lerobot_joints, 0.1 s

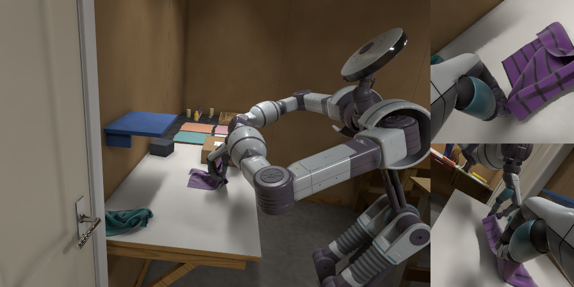R joints 97 78 -90 109 153 -38 -87, 615 -269 943, 15 47 -87, 27 83 49, 0, tips 18 52 154, 28 63 155, 5 63 155. L joints 95 26 -76 111 50 -96 77, 655 -52 929, -22 1 -97, -97 0 22, 0, tips 18 -50 154, 25 -68 156, 6 -64 154. Torso joints 452. Base. Camera 635 1225 1509, 4 -95 -32, -100 -7 7
{"right_j1.pos": 97.0, "right_j2.pos": 78.0, "right_j3.pos": -90.3, "right_j4.pos": 109.0, "right_j5.pos": 152.7, "right_j6.pos": -37.8, "right_j7.pos": -86.9, "right_grip.pos": 0, "right_thumb_x.pos": 18.2, "right_thumb_y.pos": 52.4, "right_thumb_z.pos": 153.6, "right_index_x.pos": 28.4, "right_index_y.pos": 62.8, "right_index_z.pos": 154.8, "right_middle_x.pos": 5.4, "right_middle_y.pos": 62.5, "right_middle_z.pos": 155.2, "left_j1.pos": 94.8, "left_j2.pos": 26.4, "left_j3.pos": -76.0, "left_j4.pos": 110.7, "left_j5.pos": 49.7, "left_j6.pos": -95.7, "left_j7.pos": 76.8, "left_grip.pos": 0, "left_thumb_x.pos": 17.8, "left_thumb_y.pos": -49.7, "left_thumb_z.pos": 154.2, "left_index_x.pos": 25.5, "left_index_y.pos": -67.5, "left_index_z.pos": 155.7, "left_middle_x.pos": 5.5, "left_middle_y.pos": -64.1, "left_middle_z.pos": 154.4, "t1.pos": 451.7, "forward.pos": 0.0, "left.pos": 0.0, "turn_left.pos": 0.0}

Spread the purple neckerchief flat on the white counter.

{"right_j1.pos": 96.3, "right_j2.pos": 78.4, "right_j3.pos": -90.2, "right_j4.pos": 109.5, "right_j5.pos": 152.9, "right_j6.pos": -37.4, "right_j7.pos": -87.5, "right_grip.pos": 0, "right_thumb_x.pos": 25.2, "right_thumb_y.pos": 83.6, "right_thumb_z.pos": 140.2, "right_index_x.pos": 28.2, "right_index_y.pos": 42.8, "right_index_z.pos": 145.5, "right_middle_x.pos": 6.6, "right_middle_y.pos": 51.6, "right_middle_z.pos": 149.4, "left_j1.pos": 94.6, "left_j2.pos": 26.6, "left_j3.pos": -76.0, "left_j4.pos": 111.2, "left_j5.pos": 49.7, "left_j6.pos": -95.9, "left_j7.pos": 77.1, "left_grip.pos": 0, "left_thumb_x.pos": 25.4, "left_thumb_y.pos": -83.6, "left_thumb_z.pos": 139.3, "left_index_x.pos": 29.1, "left_index_y.pos": -44.0, "left_index_z.pos": 146.1, "left_middle_x.pos": 6.8, "left_middle_y.pos": -54.1, "left_middle_z.pos": 149.9, "t1.pos": 451.7, "forward.pos": 0.0, "left.pos": 0.1, "turn_left.pos": 0.0}
